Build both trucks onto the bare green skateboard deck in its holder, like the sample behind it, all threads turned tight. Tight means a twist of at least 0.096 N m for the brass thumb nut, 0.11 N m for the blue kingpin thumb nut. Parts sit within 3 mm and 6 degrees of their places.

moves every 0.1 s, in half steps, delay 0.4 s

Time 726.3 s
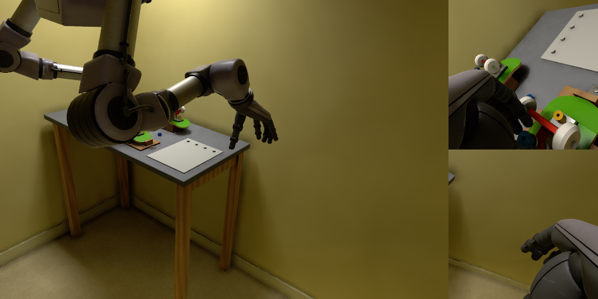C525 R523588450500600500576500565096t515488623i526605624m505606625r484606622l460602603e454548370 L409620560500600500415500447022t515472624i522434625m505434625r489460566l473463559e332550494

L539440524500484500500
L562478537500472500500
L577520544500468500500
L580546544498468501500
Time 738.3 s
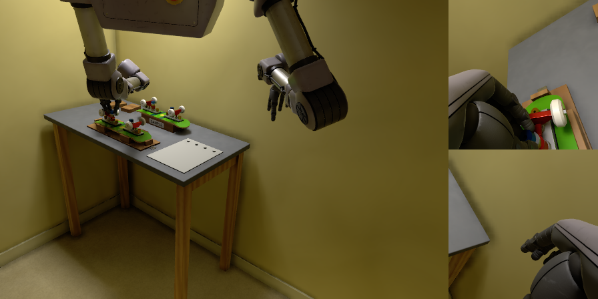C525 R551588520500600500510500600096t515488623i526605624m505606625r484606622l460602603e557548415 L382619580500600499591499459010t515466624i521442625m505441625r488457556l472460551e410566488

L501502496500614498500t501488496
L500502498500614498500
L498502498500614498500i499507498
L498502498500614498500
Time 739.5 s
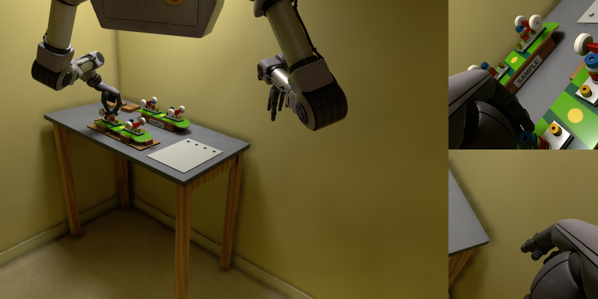C525 R551588520500600500510500600096t515488623i526605624m505606625r484606622l460602603e557548415 L383619579500600501420500440010t515467624i521442625m505441625r488457556l472460551e372559488

Lt500493498i500503499m500503499
L500502500500490500500t500501500i500501500m500501500
L500502500500452502500i500499500m500499500
L500502498500412502500
L502502498500388500500t500501500i500499500m500499500
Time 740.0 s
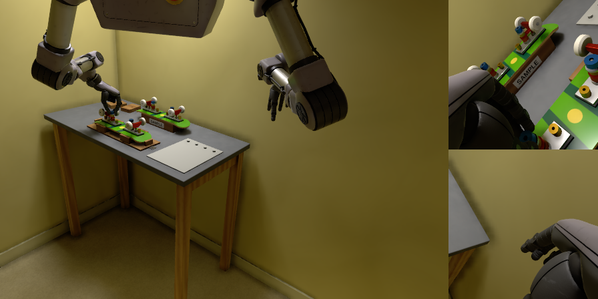C525 R551588520500600500510500600096t515488623i526605624m505606625r484606622l460602603e557548415 L382619579500600500420500441010t515467624i521442625m505441625r488457556l472460551e372559488

L502500500502380500500i500499500m500499500
L502498502502380500500t500504500i500496500m500497499
L502498502502380502500t500502500m500497499
L500498502502380502500i500498500m500498499
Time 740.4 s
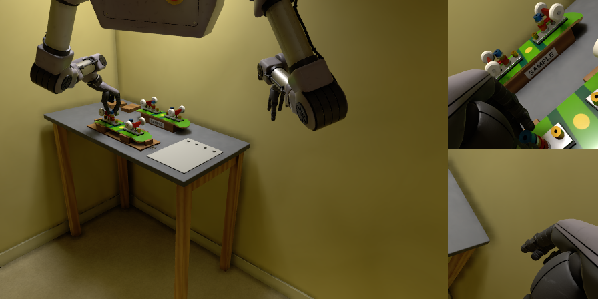C525 R551588520500600500510500600096t515488623i526605624m505606625r484606622l460602603e557548415 L382619579500600499441499419014t515469624i522440626m505439626r488457556l472460551e374561482

L501498504502380502500i500499500r500501501l500500501
L501498504500380502500i500499500r500502505l500501504
L501498504500386502500r500501505l500501504
L499496504501426504500r500501506l500501505
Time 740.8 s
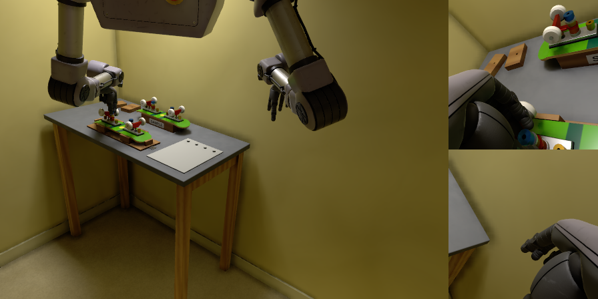C525 R551588520500600500510500600096t515488623i526605624m505606625r484606622l460602603e557548415 L382619579501600499520499402020t515471624i522437626m505436625r488457556l472460551e392567475

L498498502499470504500r500501505l500501504
L498500498r500501504l500501504
hold
hold
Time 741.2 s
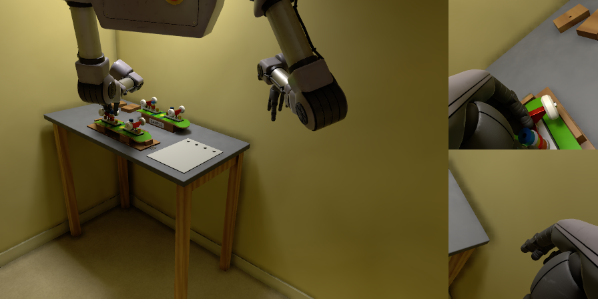C525 R551588520500600500510500600096t515488623i526605624m505606625r484606622l460602603e557548415 L383619580502600500586499448021t515471624i522436626m505435625r488459560l473461554e408567485

hold
Lt500498500i500503500m500501501
Lt500495500i499506500m500504501
L502500500500502500500t500495500i499507500m500505500
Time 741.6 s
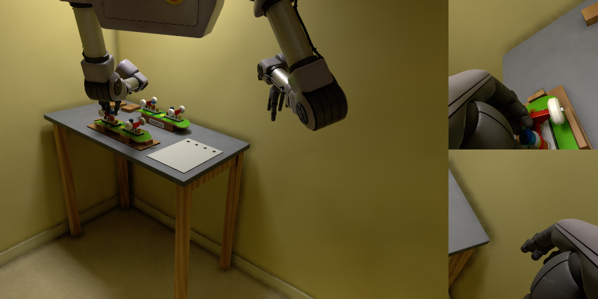C525 R551588520500600500510500600096t515488623i526605624m505606625r484606622l460602603e557548415 L382619580500600500592500460021t515471624i522435626m505435625r489460566l473462559e410567488

L502502500500510500500t500495500i500503500m500506500
L502502500500548498500t500499500i500503499m500501500
L500502498500590498500t501495498i499506498m500503498
L499502496500612500500t501490496i499508497m500505497r500500497l500500498
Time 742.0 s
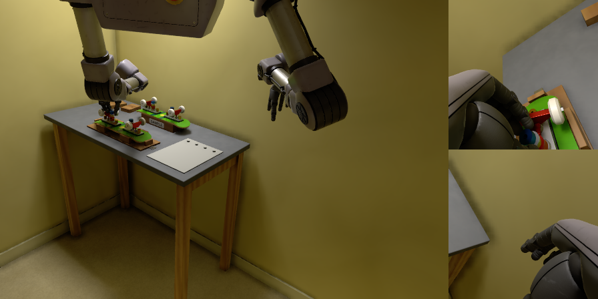C525 R551588520500600500510500600096t515488623i526605624m505606625r484606622l460602603e557548415 L382619580500600500592500460015t515468624i522439626m505437626r489460566l473462559e410567488

L501500496502618500500t501487496i499509497m500506497
L500498498502620500500r500500497l500500498
L500498498500622498500r500500497l500500498
L500500498500620498500t500489496l500500498
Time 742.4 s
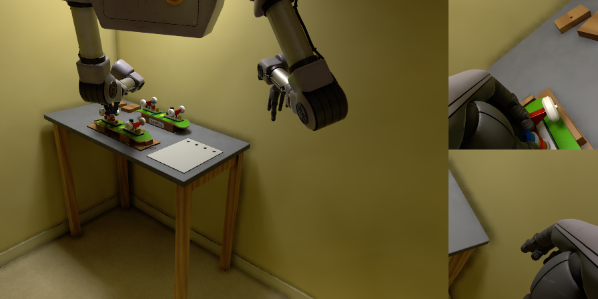C525 R551588520500600500510500600096t515488623i526605624m505606625r484606622l460602603e557548415 L383619580500600499568499427012t516467624i522440626m505440625r489460565l473462559e403568479

L498500498500618498500r500500497l500500498
L498500498500618498500
L498498500500612498500r500499497l500499498
L500496500501574496500
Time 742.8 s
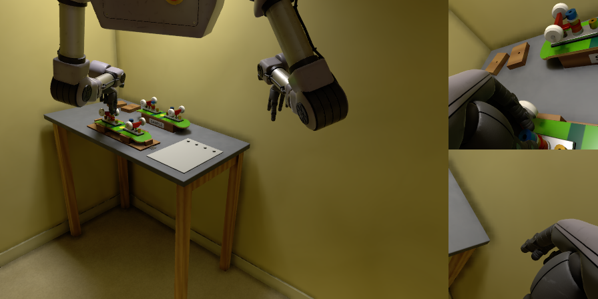C525 R551588520500600500510500600096t515488623i526605624m505606625r484606622l460602603e557548415 L383619579499600499502499400010t516466624i522441626m505440625r489460562l473462556e389567475

hold
L500498500498506498500r500499499l500499498
Lt500492498i500506498m500503499
Lr500499499l500499498
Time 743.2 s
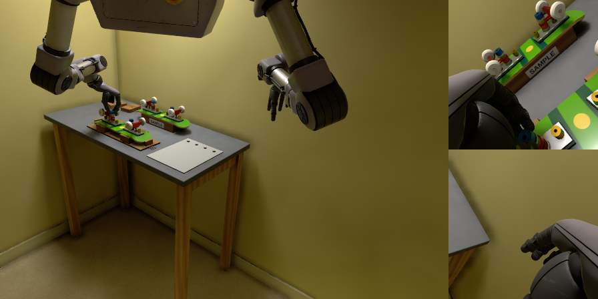C525 R551588520500600500510500600096t515488623i526605624m505606625r484606622l460602603e557548415 L382620579499600500428499430010t515466624i521441626m505441625r488459558l473462554e373560485

Lr500499499
hold
hold
hold
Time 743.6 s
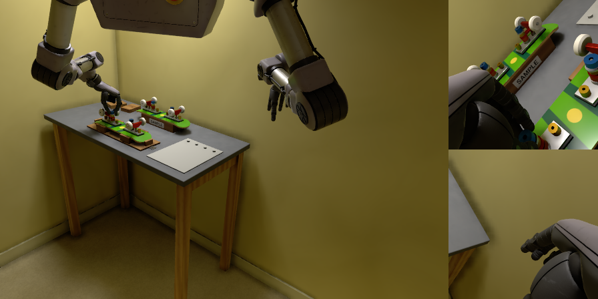C525 R551588520500600500510500600096t515488623i526605624m505606625r484606622l460602603e557548415 L382619579501600500420500440011t515466624i521441626m505441625r488458557l472460552e372559488

L498498502
hold
hold
hold
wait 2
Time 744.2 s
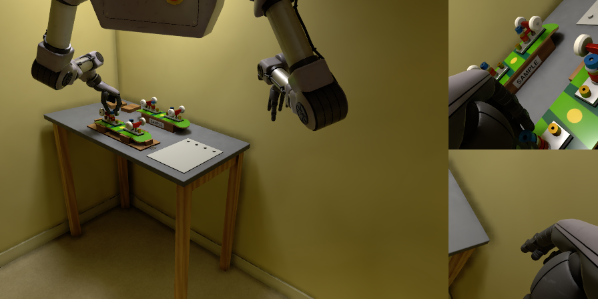C525 R551588520500600500510500600096t515488623i526605624m505606625r484606622l460602603e557548415 L382619579501600500420500440011t515467624i521441626m505440625r488457556l472460551e372558488

hold
hold
hold
Lt500494498i500504499m500502499
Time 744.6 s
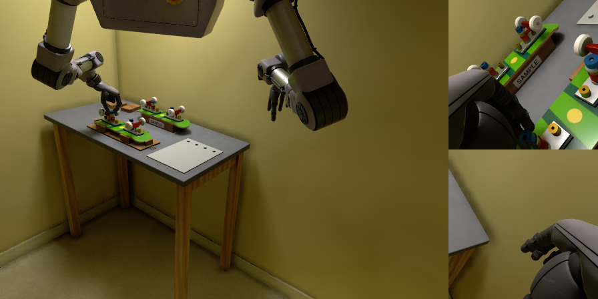C525 R551588520500600500510500600096t515488623i526605624m505606625r484606622l460602603e557548415 L382619579501600500420500440011t515467624i521441626m505440625r488457556l472460551e372558488

L500498500500492502500t500498500i500501500m500501500
L500498500500454502500t500501500i500499500m500499500
L502500500500412500500
L502500500500386500500t500501500m500499500
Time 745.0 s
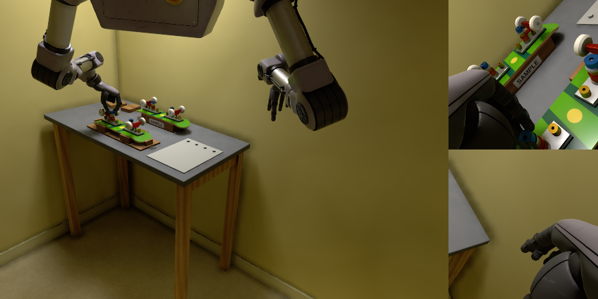C525 R551588520500600500510500600096t515488623i526605624m505606625r484606622l460602603e557548415 L382619579501600500420500440011t515467624i521441626m505440625r488457556l472460551e372558488

L502500502502380500500i500499500m500499500
L502500502502382502500t500503500i500497500m500497500
L502500500502380502500t500502500
L502500500500378502500m500499500
